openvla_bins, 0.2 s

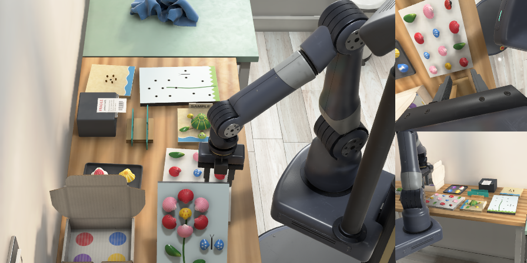R 52 126 1678, -5 69 72, 100 6 2, 47. Camera 2230, 4 -70 -72

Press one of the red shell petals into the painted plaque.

130 143 143 128 130 130 109
